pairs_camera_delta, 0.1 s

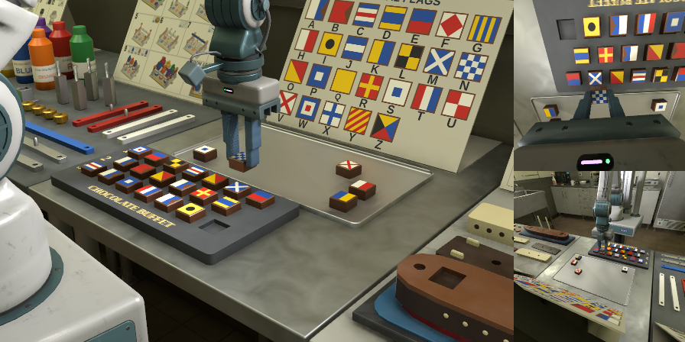R -21 -24 917, 2 91 42, -77 -25 59, 29. Camera 423, -2 -91 -41

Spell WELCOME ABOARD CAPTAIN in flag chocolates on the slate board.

position x=-19 y=+28 z=-57 rotation rx=-0.7 ry=+0.9 rz=+0.5 grip=-29
